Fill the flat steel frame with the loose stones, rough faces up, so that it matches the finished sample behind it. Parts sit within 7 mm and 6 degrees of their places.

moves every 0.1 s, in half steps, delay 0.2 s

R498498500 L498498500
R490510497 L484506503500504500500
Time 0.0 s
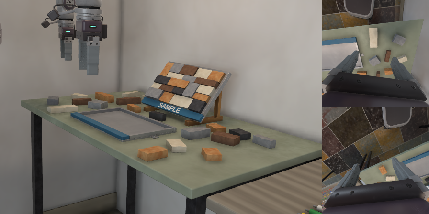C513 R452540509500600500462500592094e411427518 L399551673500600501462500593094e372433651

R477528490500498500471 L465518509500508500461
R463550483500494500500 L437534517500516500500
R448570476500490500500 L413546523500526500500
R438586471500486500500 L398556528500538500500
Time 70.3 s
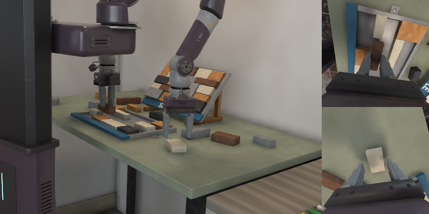C513 R516598558500600500403500477065e538475567 L448591635501600501578499563028e444464633

hold
R496498500 L496498500
L496500502
R496498500
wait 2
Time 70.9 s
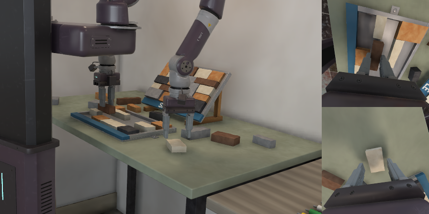C513 R516598558500600500403500477065e538475567 L448591635501600501578499563028e443464633

hold
R498508500 L496502498
R498518500 L496506498
R498522500 L498512500
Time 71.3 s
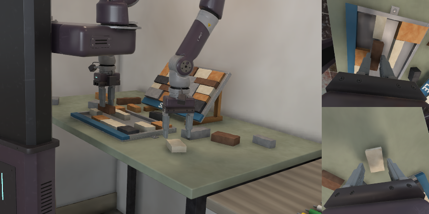C513 R516598558500600500403500477065e538475568 L448591636501600501578499563028e443464633

R498520498 L500518500
R496516498 L498520500
R498508500 L496520500
R498502500 L494516498
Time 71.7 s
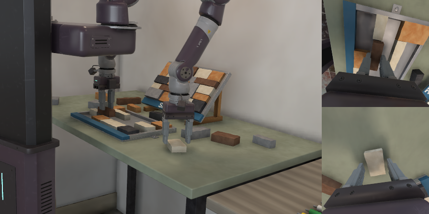C513 R515603558500600500403500477065e538480568 L448596636501600501578499563028e444469634

L494512498
L496506500
L496502500
hold
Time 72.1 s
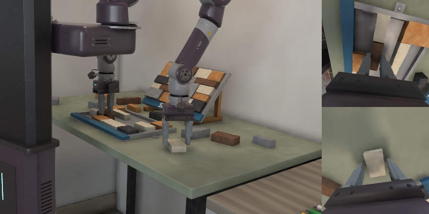C513 R515604558500600500403500477065e538481568 L447599636501600501578499563028e444472634

hold
hold
R498498500500500500470
hold
hold
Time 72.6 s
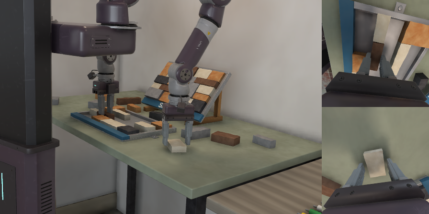C513 R516604558500600500403500477065e538481568 L447599636501600501578499563028e444472634

hold
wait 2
L498498498500500500514
L498498498500500500508
hold
